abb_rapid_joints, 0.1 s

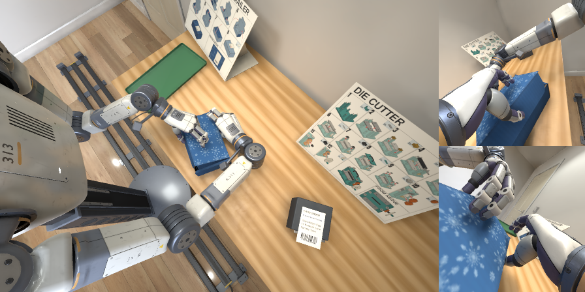R joints 34 8 -32 53 -75 79 84, 511 43 85, -16 66 -73, -11 72 68, 65, tips 12 6 124, 24 86 125, 6 86 125, -10 40 67, -21 39 59. L joints -10 1 -15 121 -145 66 158, 401 -5 118, 5 -42 -91, -74 59 -31, 73, tips 16 -1 124, 24 -89 126, 6 -89 125, -10 -41 66, -22 -39 59. Torso joints 800. Base. Camera 429 -281 798, 7 31 -95, 90 -42 -7
T_ROB_R: MoveAbsJ [33.7,7.6,-32.2,53.0,-75.2,79.3,84.4], vmax, fine, tool0;
T_ROB_R: g_MoveTo 65.1;
T_ROB_R: Set_thumb [12.2,6.1,124.2];
T_ROB_R: Set_index [24.0,86.1,125.3];
T_ROB_R: Set_middle [6.2,86.2,125.0];
T_ROB_R: Set_ring [-9.8,39.9,66.5];
T_ROB_R: Set_little [-21.3,39.0,59.4];
T_ROB_L: MoveAbsJ [-10.2,1.3,-15.4,121.1,-145.0,65.7,158.0], vmax, fine, tool0;
T_ROB_L: g_MoveTo 73.1;
T_ROB_L: Set_thumb [15.6,-1.0,124.2];
T_ROB_L: Set_index [24.1,-88.9,125.9];
T_ROB_L: Set_middle [6.5,-89.3,125.4];
T_ROB_L: Set_ring [-9.6,-40.6,66.0];
T_ROB_L: Set_little [-21.6,-39.3,59.4];
Set_torso [799.8];
Set_base [0.0,0.0,0.0];

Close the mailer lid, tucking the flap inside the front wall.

T_ROB_R: MoveAbsJ [33.0,7.7,-32.1,53.5,-75.1,78.9,85.3], vmax, fine, tool0;
T_ROB_R: g_MoveTo 62.2;
T_ROB_R: Set_thumb [26.2,9.1,124.2];
T_ROB_R: Set_index [24.0,85.6,125.3];
T_ROB_R: Set_middle [6.2,86.4,125.0];
T_ROB_R: Set_ring [-9.9,39.8,66.6];
T_ROB_R: Set_little [-21.1,39.1,59.4];
T_ROB_L: MoveAbsJ [-9.6,1.9,-15.0,119.8,-143.3,64.0,156.1], vmax, fine, tool0;
T_ROB_L: g_MoveTo 58.1;
T_ROB_L: Set_thumb [2.6,-13.0,123.2];
T_ROB_L: Set_index [24.0,-89.1,125.9];
T_ROB_L: Set_middle [6.4,-89.8,125.3];
T_ROB_L: Set_ring [-9.6,-40.6,66.1];
T_ROB_L: Set_little [-21.3,-39.4,58.6];
